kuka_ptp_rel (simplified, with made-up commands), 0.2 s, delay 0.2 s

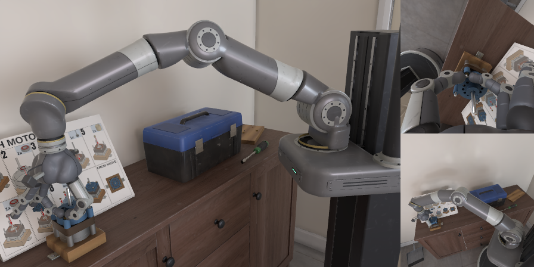R joints -3 56 20 58 -41 82 18, 758 156 113, -1 1 -100, 93 -36 -1, 6, tips 0 -16 158, 30 120 161, 0 13 160, -30 120 161. Torso joints 723. Base. Camera 473 915 555, -7 -95 -31, -100 8 -3

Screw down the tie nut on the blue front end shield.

PTP_REL {A1 1.42, A2 0.60, A3 3.60, A4 -0.06, A5 -3.74, A6 0.96, A7 -5.71}
GRIP(0.0)
SET_thumb({thumb_x 0.0, thumb_y -2.5, thumb_z -1.3})
SET_middle({middle_x 0.0, middle_y -0.8, middle_z -2.1})
SET_torso({t1 -1.3})
